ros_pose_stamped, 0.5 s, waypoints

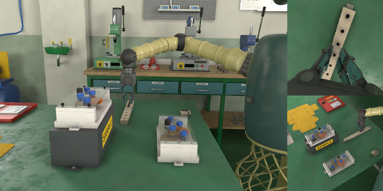R 725 -302 909, -1 0 -100, -99 11 1, 22. Base. Camera 761 1029 1271, -9 -97 -25, -100 8 2
pose: {position: {x: 0.7251, y: -0.3021, z: 0.9093}, orientation: {x: 0.666, y: -0.746, z: -0.001, w: 0.004}}
gripper: {position: 0.0224}
base: {forward: 0.0000, left: 0.0000, turn_left: 0.000}

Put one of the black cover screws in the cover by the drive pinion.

pose: {position: {x: 0.7246, y: -0.3016, z: 0.8884}, orientation: {x: 0.663, y: -0.748, z: 0.000, w: 0.004}}
base: {forward: 0.0004, left: 0.0000, turn_left: 0.000}
